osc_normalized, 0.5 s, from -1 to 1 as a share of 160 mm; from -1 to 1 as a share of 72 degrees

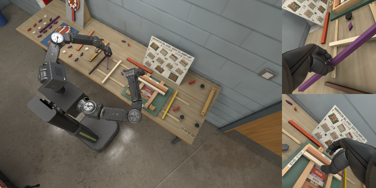R 523 -291 230, 0 0 -100, 100 0 0, 40, tips 12 13 104, 20 65 105, 6 65 105, -9 33 55, -18 33 50. L 591 128 90, -10 11 -99, -60 78 15, 7, tips 13 -31 103, 20 -51 105, 5 -51 105, -9 -35 47, -18 -35 42. Base. Camera 7 -684 1355, 32 23 -92, 58 -82 0

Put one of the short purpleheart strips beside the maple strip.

[0.000, -0.003, -0.001, 0.000, 0.000, 0.000, 0.03, 0.000, 0.000, 0.000, 0.000, 0.000, 0.000, 0.000, 0.000, 0.000, 0.000, 0.000, 0.000, 0.000, 0.000, 0.000, 0.154, -0.374, 0.084, -0.014, -0.073, 0.260, 1.00, 0.000, 0.000, 0.000, 0.000, 0.000, 0.000, 0.000, 0.000, 0.000, 0.000, 0.000, 0.000, 0.000, 0.000, 0.000, 0.000, 0.000, 0.000]
